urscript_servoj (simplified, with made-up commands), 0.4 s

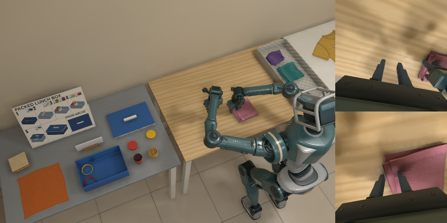R joints 94 -24 -109 45 -74 80 -116, 461 168 823, 0 -4 -100, 4 -100 4, 35. L joints 103 64 -95 97 -84 95 -145, 462 350 928, 0 0 -100, 4 -100 0, 32. Torso joints 299. Base. Camera -409 993 2601, 49 -19 -85, -38 -93 -1
right: servoj([1.6391, -0.4123, -1.8998, 0.7919, -1.2848, 1.3993, -2.0197])
right: rq_move(174)
left: servoj([1.7903, 1.1107, -1.6641, 1.6927, -1.4589, 1.6626, -2.5232])
left: rq_move(180)
set_torso([0.299])
set_base([0.000, 0.000, 0.0000])

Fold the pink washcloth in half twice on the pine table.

right: servoj([1.6482, -0.3771, -1.9023, 0.8466, -1.2905, 1.3904, -2.0041])
right: rq_move(224)
left: servoj([1.7908, 1.1099, -1.6639, 1.6909, -1.4583, 1.6631, -2.5239])
set_base([0.000, 0.000, -0.0002])
